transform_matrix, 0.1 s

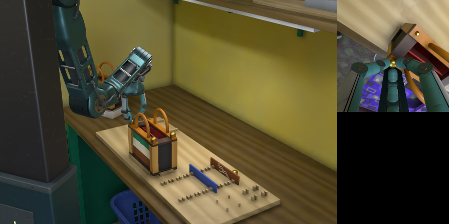R 448 1 174, -1 -1 -100, -51 -86 1, 13, tips 0 -15 153, 13 7 153, -13 7 152. Base. Camera -843 -684 813, 85 36 -39, 38 -92 -1
matrix: 0.862 -0.507 -0.009 0.448 -0.507 -0.862 -0.008 0.001 -0.004 0.011 -1.000 0.174; gripper: 0.013; thumb: 0.000 -0.015 0.153; index: 0.013 0.007 0.153; middle: -0.013 0.007 0.152
base: 0.000 0.000 0.000

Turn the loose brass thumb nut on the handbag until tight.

matrix: 0.999 -0.052 -0.007 0.449 -0.052 -0.999 -0.003 0.001 -0.007 0.004 -1.000 0.171; gripper: 0.012; thumb: 0.000 -0.015 0.152; index: 0.012 0.007 0.153; middle: -0.012 0.007 0.152
